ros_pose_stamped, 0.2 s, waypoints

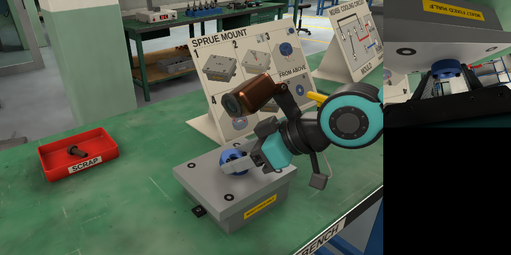R 686 72 92, 80 12 -58, -14 99 0, 59. Camera 457 479 422, 56 -68 -48, -79 -60 -7
pose: {position: {x: 0.6856, y: 0.0722, z: 0.0916}, orientation: {x: -0.064, y: 0.887, z: 0.035, w: 0.456}}
gripper: {position: 0.0586}

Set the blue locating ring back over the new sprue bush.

pose: {position: {x: 0.6884, y: 0.0718, z: 0.0976}, orientation: {x: -0.067, y: 0.919, z: 0.028, w: 0.386}}
gripper: {position: 0.0492}
